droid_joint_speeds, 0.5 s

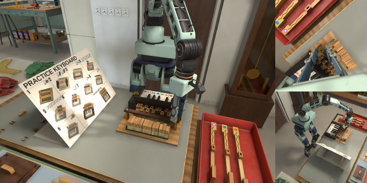R joints -18 52 14 80 -15 49 -30, 558 264 106, 1 -1 -100, 92 -39 2, 34. Torso joints 437. Base. Camera 1144 308 579, -79 -30 -54, -35 94 0

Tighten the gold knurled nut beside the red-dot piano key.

[0.28, 0.09, 0.46, 0.00, -0.47, 0.10, -1.82, 0.75, 0.000, 0.000, 0.000, 0.000]
